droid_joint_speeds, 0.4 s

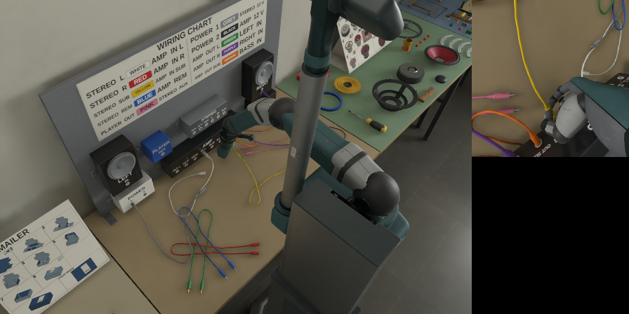R joints -85 78 62 19 -114, 157 668 46, 59 45 -67, -74 -3 -68, 0, tips 17 35 106, 20 56 108, 6 45 63. Torso joints 803. Base. Camera -596 -162 1326, 44 46 -77, 72 -70 0

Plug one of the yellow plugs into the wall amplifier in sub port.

[0.00, 0.07, -0.17, 0.11, 0.00, 0.99, 0.002, -0.003, 0.001, -0.001, 0.005, 0.004, 0.000, 0.000, 0.000, 0.000, 0.000, 0.000, 0.000]
